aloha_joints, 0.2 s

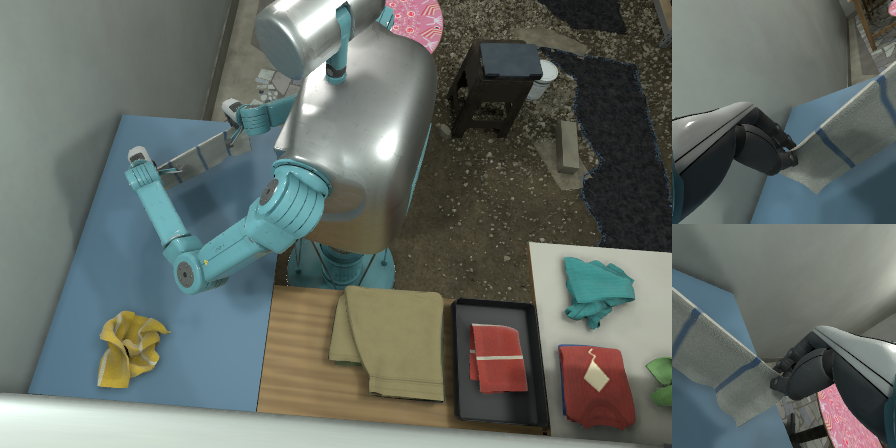R joints 18 12 -55 115 -34 -109 77, 400 -123 145, 18 -13 -97, 79 -57 22, 1, tips 15 35 124, 22 51 126, 4 50 125. L joints 41 27 -48 87 40 -46 5, 564 102 144, 18 -12 -98, -79 57 -22, 1, tips 14 -34 125, 22 -51 126, 3 -50 126. Torso joints 380. Base. Camera -127 541 1213, 11 -39 -92, -95 -32 2
[0.713, 0.476, -0.834, 1.517, 0.697, -0.800, 0.083, 0.01, 0.014, -0.034, 0.125, 0.022, -0.051, 0.126, 0.003, -0.050, 0.126, 0.319, 0.207, -0.952, 2.002, -0.590, -1.908, 1.341, 0.01, 0.015, 0.035, 0.124, 0.022, 0.051, 0.126, 0.004, 0.050, 0.125, 0.380, 0.000, 0.000, 0.000]

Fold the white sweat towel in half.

[0.744, 0.418, -0.837, 1.421, 0.705, -0.729, 0.045, 0.00, 0.019, -0.067, 0.110, 0.018, -0.029, 0.115, 0.005, -0.038, 0.119, 0.324, 0.221, -0.913, 1.971, -0.615, -1.848, 1.320, 0.00, 0.018, 0.064, 0.112, 0.019, 0.028, 0.115, 0.005, 0.041, 0.120, 0.380, 0.000, 0.000, 0.000]
